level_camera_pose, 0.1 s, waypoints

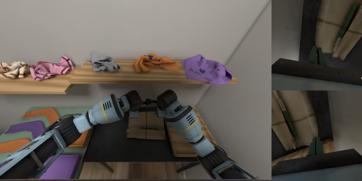R 149 520 358, 0 96 29, 3 -29 96, 1. L -12 525 354, -2 96 29, 0 29 -96, 6. Base. Head 0 42. Camera 620, 0 67 74, 100 0 0
R537630340500596529503471596001 L497631339498596529500529404006 B500500500 E500500

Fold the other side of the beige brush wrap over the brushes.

R537627334500594535503465594003 L497628333498594534500534406006 E500498
